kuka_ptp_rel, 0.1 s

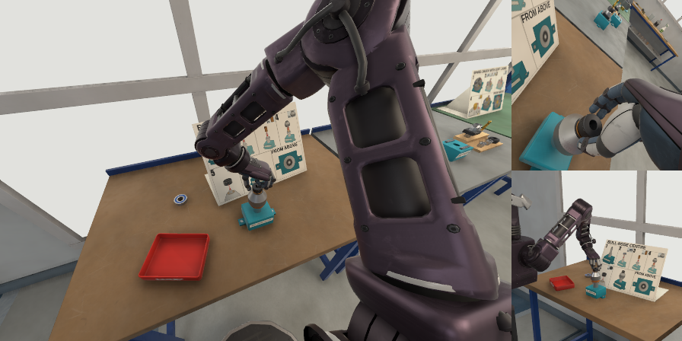R joints 135 11 -146 108 118 -79 159, 439 -155 164, 0 0 -100, -12 -99 0, 35, tips 13 16 105, 20 63 106, 5 63 106, -8 33 55, -18 33 50. Torso joints 619. Base. Camera 129 -31 526, 69 -26 -67, -36 -93 0

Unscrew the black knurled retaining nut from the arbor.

GRIP(27.8)
SET_thumb({thumb_x -0.9, thumb_y 5.9, thumb_z 0.0})
SET_index({index_x -0.1, index_y -6.7, index_z 0.0})
SET_middle({middle_x 0.0, middle_y -6.0, middle_z 0.0})
